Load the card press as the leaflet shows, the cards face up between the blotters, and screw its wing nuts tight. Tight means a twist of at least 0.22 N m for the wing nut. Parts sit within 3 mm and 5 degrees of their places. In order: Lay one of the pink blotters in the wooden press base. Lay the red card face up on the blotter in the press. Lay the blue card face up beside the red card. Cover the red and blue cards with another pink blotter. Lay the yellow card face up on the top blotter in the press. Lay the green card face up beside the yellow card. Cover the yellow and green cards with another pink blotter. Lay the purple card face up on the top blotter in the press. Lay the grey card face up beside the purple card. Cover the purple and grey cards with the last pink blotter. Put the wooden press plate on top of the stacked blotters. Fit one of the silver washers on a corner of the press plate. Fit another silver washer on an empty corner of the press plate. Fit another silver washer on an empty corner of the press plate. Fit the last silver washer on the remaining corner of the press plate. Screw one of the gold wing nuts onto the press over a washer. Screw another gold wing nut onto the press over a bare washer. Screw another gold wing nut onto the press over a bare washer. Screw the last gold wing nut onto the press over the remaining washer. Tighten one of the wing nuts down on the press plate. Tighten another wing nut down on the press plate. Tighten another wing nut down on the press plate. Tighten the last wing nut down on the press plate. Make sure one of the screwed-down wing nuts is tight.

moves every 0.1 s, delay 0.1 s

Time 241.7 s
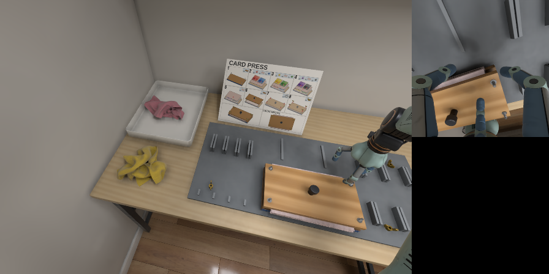C552 R630660341499600499553500415081t500445647i539523646m461523646e591545285

R505512558501477499500t500509500i490494500m510494500
R505512557501480500500t500511500i490494500m510494500
R505512553501483500500t500512500i490494500m510494500
R505511543501488500500t500512500i496498500m504497500
R503508530t500512500i496498500m504497500
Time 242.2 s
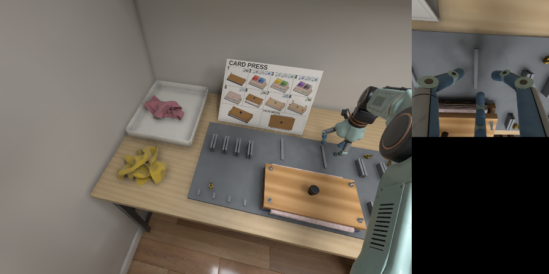C552 R632666370500600499579499439048t500462647i525515647m475515647e593572300

R502504517502498500500t500512500i497498500
Rt500502499i495497499m505497499
Rt500504500i498499500m501499500
Rt500503499i497498499m503498499
Rt500507499i494497498m506497498
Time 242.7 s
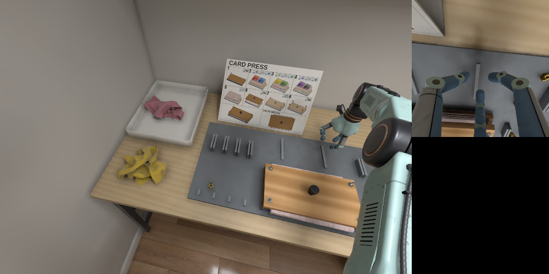C552 R632667374500600500580500440036t500472646i522513646m478512646e594577301

Rt500501500i499499500m502500500 B500499500
R500500500t500500501i503501501m498502501 B500495500
B500489500
B500483500
B500477500
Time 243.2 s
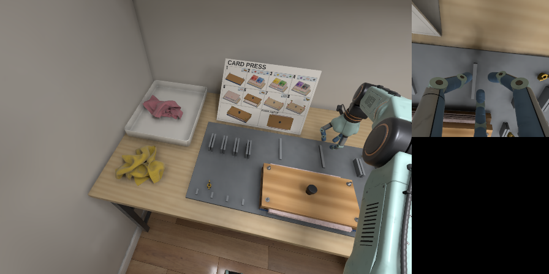C552 R633667374500600500580500440035t500474647i522512646m478513646e594577301

B500473500
B500470500
B500467500
B500465500
B500465500
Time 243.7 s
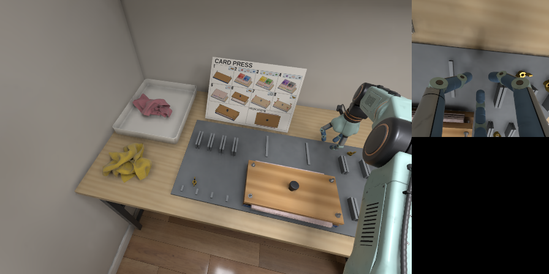C552 R633667374500600501580500440035t500474647i523513646m478513646e592577302

B500464500
B500466500
B500469500
B500472500
B500476500
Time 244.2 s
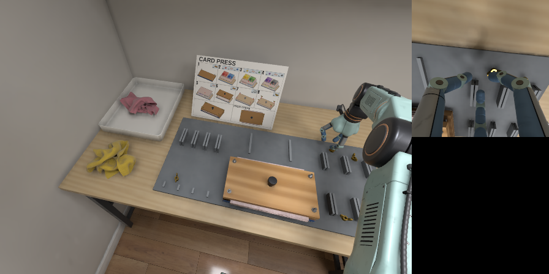C552 R632667374500600501580501440035t500474647i523513646m478513646e593577301

B500481500
B500486500
B500492500
hold
hold
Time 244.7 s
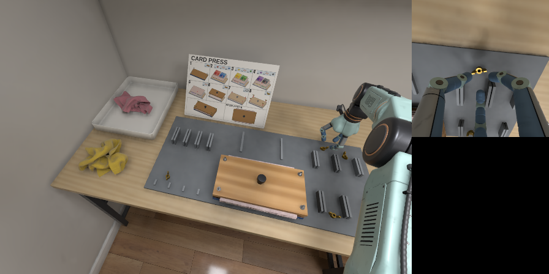C552 R632667374500600501580501440035t500474647i523513646m478513646e593577301

R499505501
R499511501
R499517501
R498521501
R499520501
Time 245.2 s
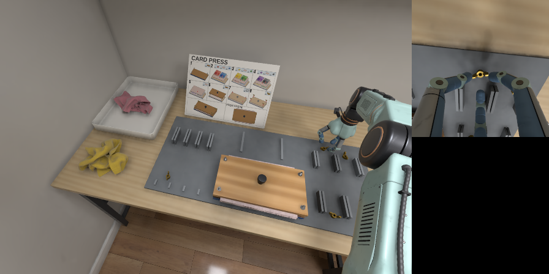C552 R632674375500600500580500440036t500474647i523513646m478513646e594581302

R500517500
R500513500
R500508500
R500504500
hold
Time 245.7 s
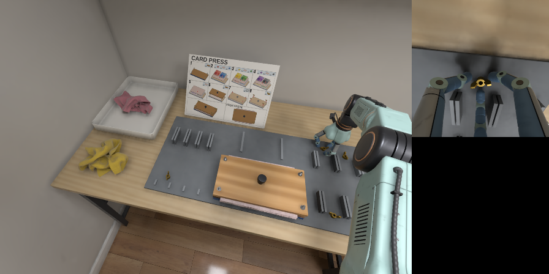C552 R632680375500600500580500440035t500474647i523513646m478513646e594585303

hold
Rt500505500i496498500m504497500
hold
Rt500506500i496498500
Rt500505500i496498500m504498500
Rt500505500i496498500m504498500
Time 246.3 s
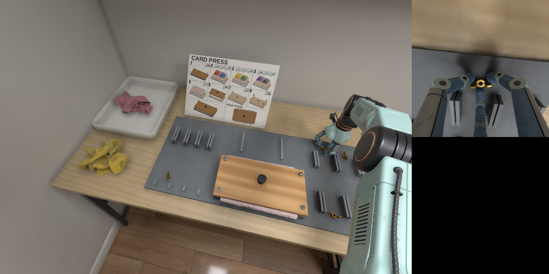C552 R632680375500600501580501440026t500479647i519511647m482510646e594585303

R500501500t500506500i496498500m504498500
Rt500506500i496498500m504498500
Rt500505500i496498500m504498500
Rt500506500i495498500m502499500
Rt500500499i495497500m500500499
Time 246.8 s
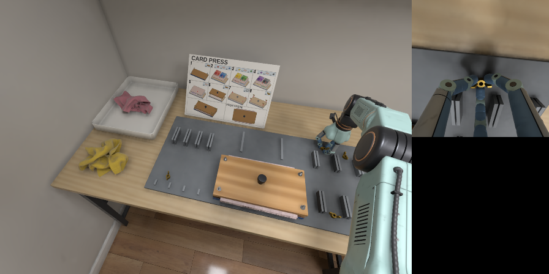C552 R632680375500600501580501440015t500486647i514508647m486508647e594585303

Ri497498499m500500499
Rt500505498i495497497m507496497
R499501500499500500500t500509496i492496495m511494495
R499501500t500509497
Ri491496496
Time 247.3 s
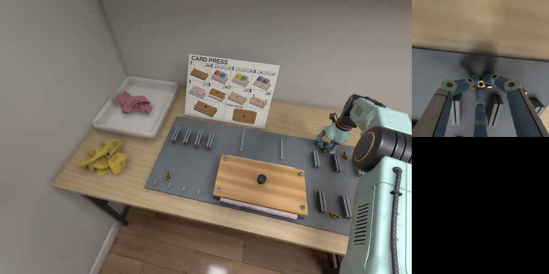C552 R632680375500600500580500440012t500488646i513507646m486508646e594586303

hold
hold
R500497500
R500493500
R499486499500495500500
R496483496500487500500
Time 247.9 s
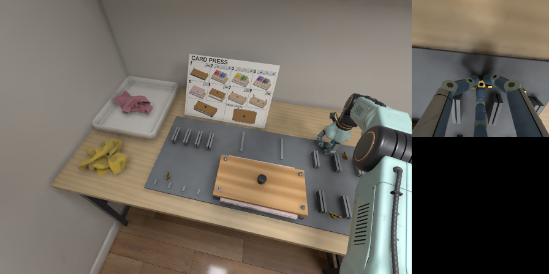C552 R632678375500600500581500441012t500489647i513507647m486508647e594583303

R493483493500475500500
R489486491500463500500
R487490489500454500500
R486493488499450501500
R485494487499447501500
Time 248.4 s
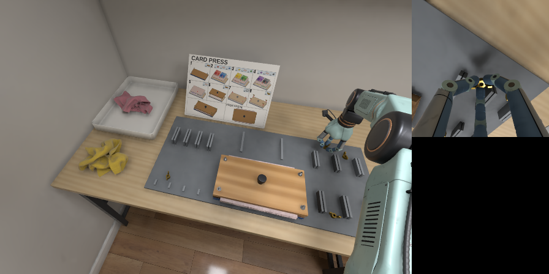C552 R627671371500600500600500490012t500489647i513507647m486508647e591571301

R485494487500447500500
R485494486500447500500
R485494486499448501500
R486494487499448501500
R486494487499447500500t500506497i490496495
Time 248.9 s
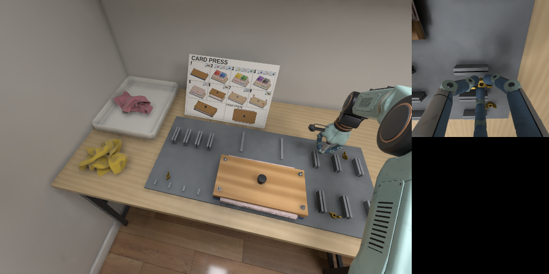C552 R619667363500600500554500584012t500489647i513507647m486508647e586557296

R485494487500447500500
R485494487500447501500
R485494487499448501500
R485495488499448500500
R485494487500447500500
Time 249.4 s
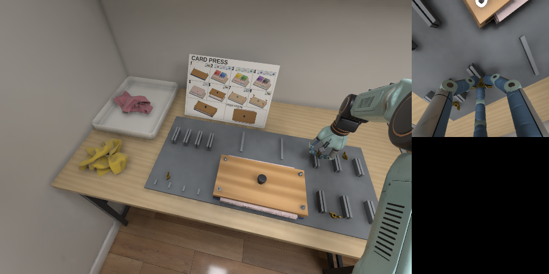C552 R610664355500600500459500591012t500489647i512507647m486508647e581548292

R485494487500447500500
R485494487499446500500
R486494487499447500500
R486494486499447501500
R485494487499448501500
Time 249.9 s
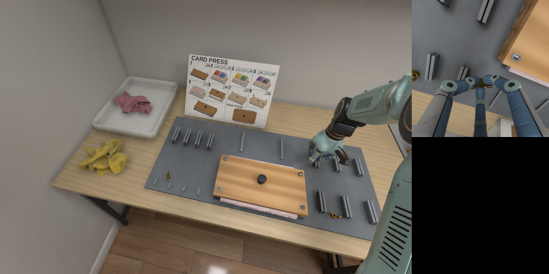C552 R603661349500600500403500524012t500489647i512507647m486508647e578541289

R484494487500447500500
R484494486500448500500
R483493484499453501500
R481493483499461501500
R483493485500473500500
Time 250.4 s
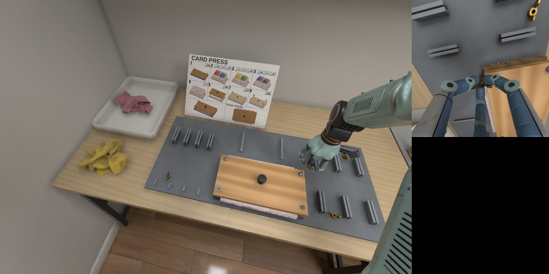C552 R594658340500600500429500430012t500489647i512507647m486508647e572533282

R487495489500485500500
R493497494
hold
R500500500500500500500
hold
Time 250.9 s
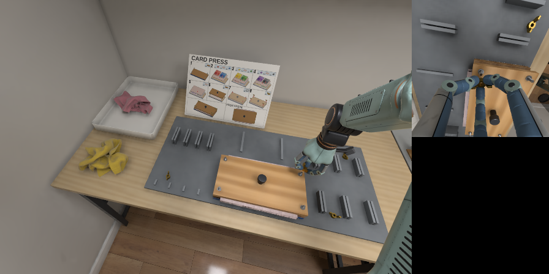C552 R589656336500600500444500417012t500489647i512507647m486508647e570530280

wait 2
R501502500
R501504500
R500505500
R500505500
R500505500500499500500
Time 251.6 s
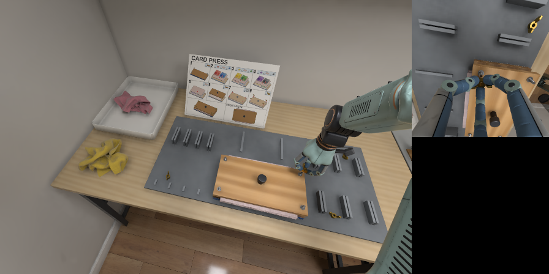C552 R589657336500600500444500417012t500489647i512507647m486508647e570531281

R501506500
R501506500
R500505500
R500505500
R500506500
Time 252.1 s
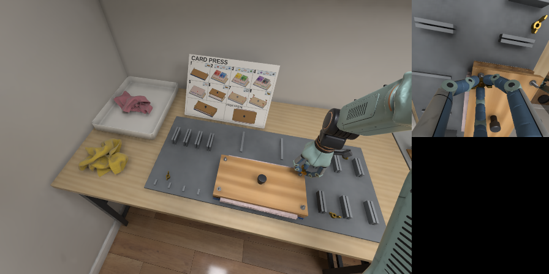C552 R589660336500600500445500416012t500489647i512507647m486508647e571532282

R500506500
R500505500
R500505500
R500506500
R500506500
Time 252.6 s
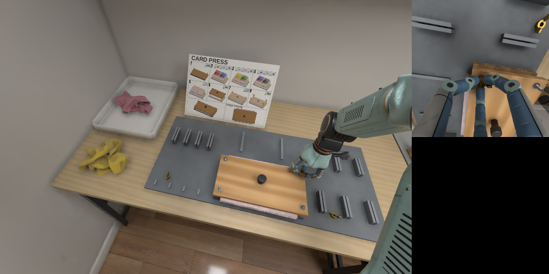C552 R589664336500600500445500416012t500489647i512507647m486508647e572534284

R500505500
R500504500t499505498m510496496
R500504500
hold
R500500500
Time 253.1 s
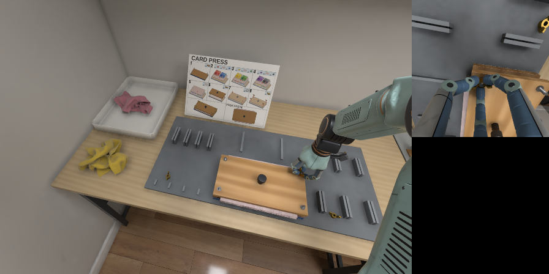C552 R590665336500600500445500416011t500489647i512507646m486508647e572535285

hold
hold
hold
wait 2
R500501499500523500500
R501501498500547500500
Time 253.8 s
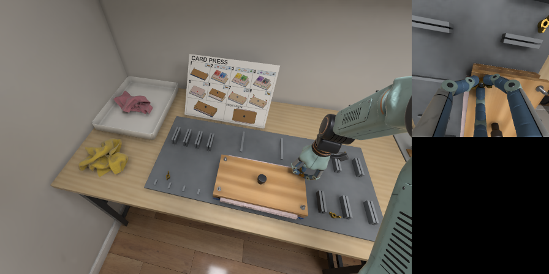C552 R590665336500600500434500425012t500489647i513506646m487509647e572535285

R500501497500555500500
R500501497500556500500t499506497i490499495m509493495
R499501498500556500500
R499501498500555500500t499505498i491502497m509492495
R498500498500555500500
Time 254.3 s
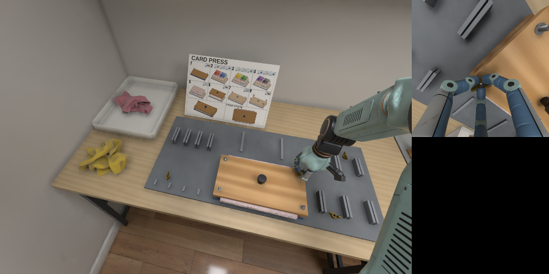C552 R589665335500600500402500519011t500489647i512504645m486509647e572535284

R498500498500555500500
R498501499499555500500
R497501499499556500500m510492495
R497501499500556500500t499505498i492501497
R497501500500556500500t499505497
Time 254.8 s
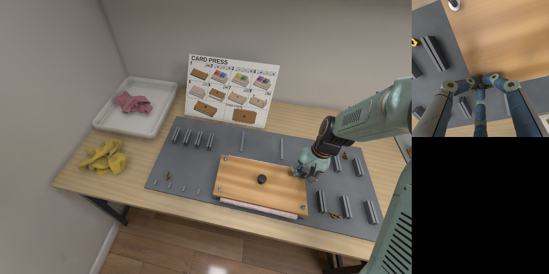C552 R589665335500600500457500590011t500489647i511506646m485509647e571534284

R497501500500555500500t499505497
R498501501500555500500t499504498m511491494
R498500501500556500500
R498500502500555500500
R499501502500555500500t499504498
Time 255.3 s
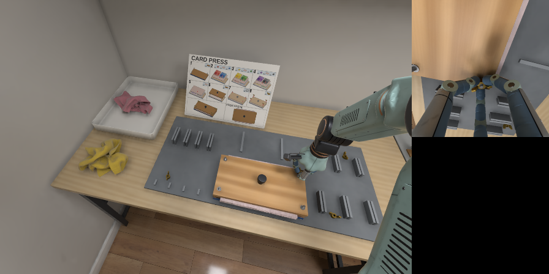C552 R588665335500600500557500582011t500490646i511507646m485509647e571534284

R499501502500555500500t499504498
R499500502500555500500t499504498
R500500502500556500500t499503498i492500497
R500501501500556500500t499503498
R501501501500555500500t499503498
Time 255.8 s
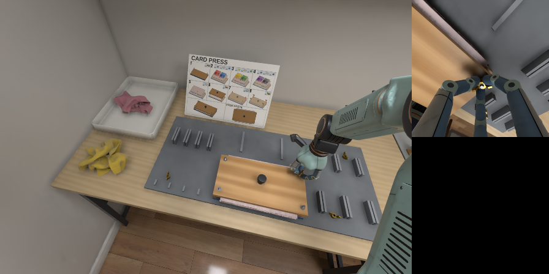C552 R588666336500600500598500482011t500490646i512507646m485509647e571535285

R501500501500555500500t499503499
R501500500500555500500t499503499
R501501500500555500500t499504499
R501501500500555499500t499504498m511491494
R501501499500555499500t499504498
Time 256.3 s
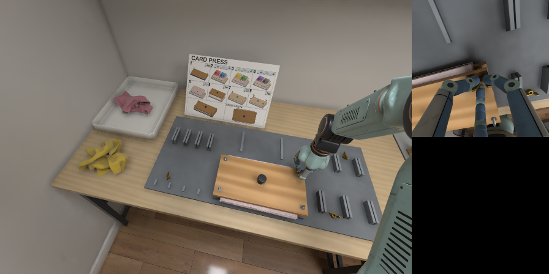C552 R589666337500600500543500410011t500490646i512506646m486509647e571535285

R501501499500551500500t499504498
R501500499500533500500t499504498
R500500500500512500500
hold
hold
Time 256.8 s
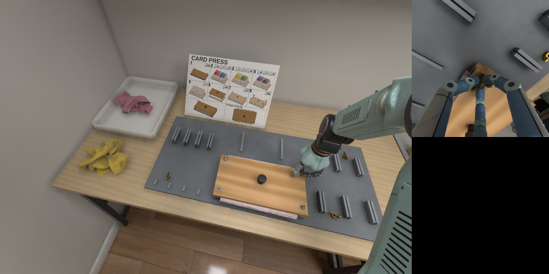C552 R589666336500600500485500401011t500489646i512506646m486508647e572535285

R499501500500499500500t500502499i496501499m506496497
R499501500500498500500t500500501i500499500m501500500
R499500500500497500500t500498500i502501500m498501500
R499499500t500496500i503503500m496502500
R498492498500499500500t500488499i509506500m491505499
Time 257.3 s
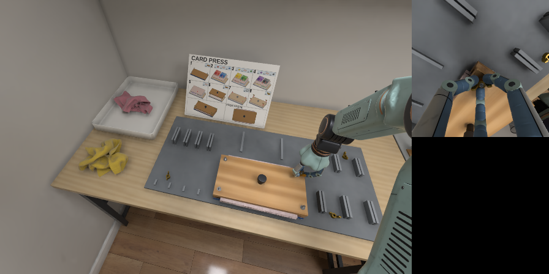C552 R589666336500600500488500401016t500487647i515506646m484509647e572535285

R497484497500495500500t500488500i510508500m493504500
R498484497500476500500t500492500i509508500m497502500
R499491499500456500500i505507500
R500496501500446500500i499500500
R501499501500444500500i497498500
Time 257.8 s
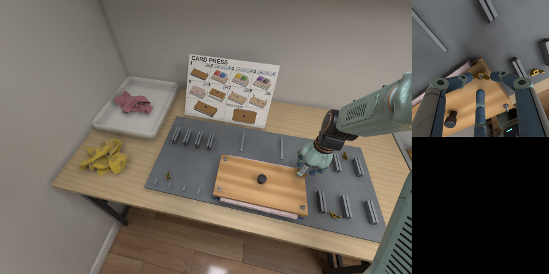C552 R588660336500600500533500405037t500476647i525516646m478512647e570532282

R501500500500445500500i496497500
R500500500500444500500
R500500500499445501500
R500500500499445501500
R500500500500445500500
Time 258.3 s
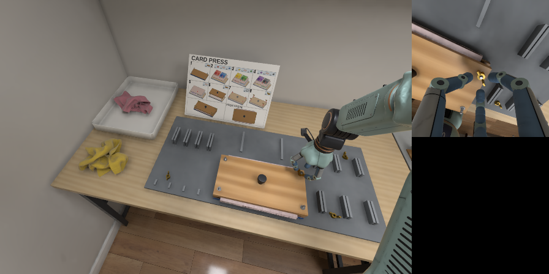C552 R589660336500600500600500491033t500476647i521513646m479512647e570532282

R500500499500445500500
R500500500500444500500
R500500500500444501500
R500500500500445501500
R500500500500445500500
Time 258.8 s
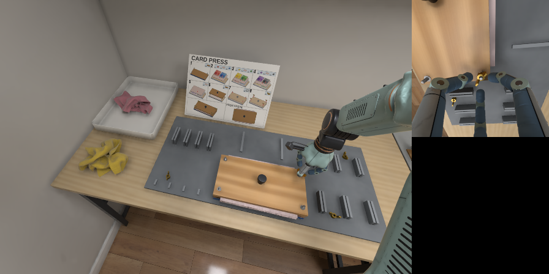C552 R588660335500600500566500575033t500476647i521513646m479512647e570532281

R500500500500445500500
R500500500500444500500
R500500500500443500500
R500500500500444500500
R500500500499444500500
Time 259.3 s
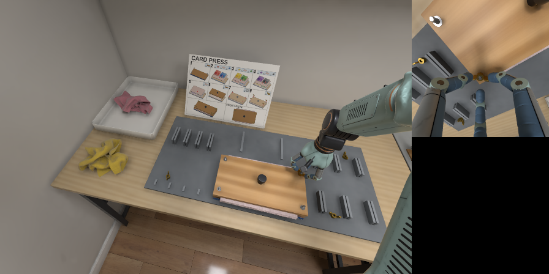C552 R588660335500600500467500595033t500476647i521513646m479512647e570531281

R500500500499444500500
R500500500500444500500
R500500500500445500500
R500500500500444500500
R500501500500445501500
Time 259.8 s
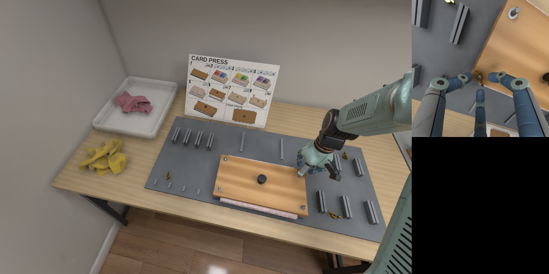C552 R589660336500600500400500509033t500476647i521513646m479512647e570532281

R500500500500444500500
R500501500500448500500
R500507500500468500500
R500514500500488500500
R500513500
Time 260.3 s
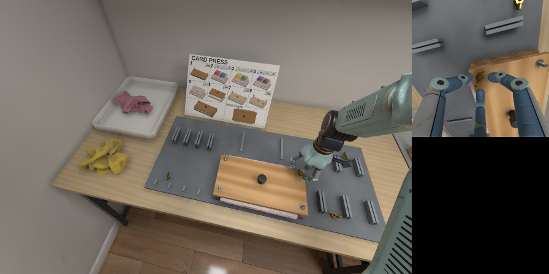C552 R589662336500600500418500442033t500476647i521513646m479512647e571532282

R500510500
R500505500
hold
hold
R500500500t500505500i496497500m505497500
R500500500500501500500
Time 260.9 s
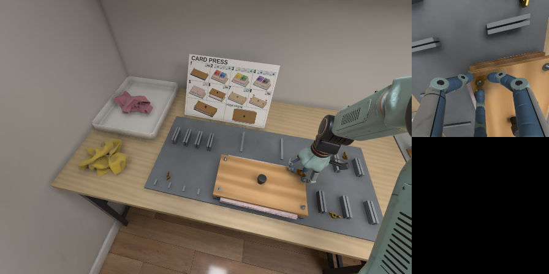C552 R589665336500600500418500442031t500477647i521512646m479512647e571535284

R500500500500502500500t500505500m505497500
R500500500500502500500t500506500i496498500m505497500
R500500500500502500500t500505500i496498500m505497500
R500500500500504500500t500505500i496498500m505497500
R500500500500508500500t500500499i496498500m506497499
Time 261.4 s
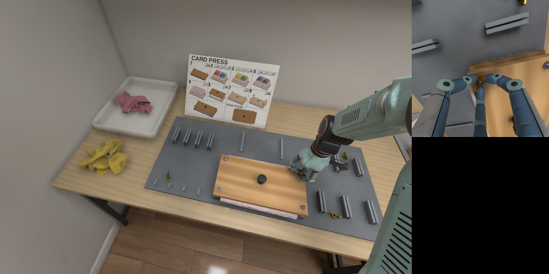C552 R589665336500600500416500446017t500484647i515508647m487508648e571535284

R500500500500515500500t500500499i496498500m506496499
R500500500500530500500i496497500m506495499
R500500500500546500500i500500499m506494499
R501500500500553500500i501500500m506493499
R501501500500554500500t500504499i495498498m505493496
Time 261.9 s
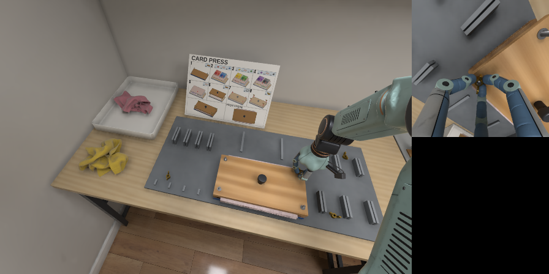C552 R588665336500600500400500497013t500482647i512507647m491509649e571535284

R501501500500555500500t500508496i490494495m510490492
R501501499500555500500t500512494i485492492m514487488
R501500499500555500500m514486489
R501500498499555500500i488492493
R501500498499554500500
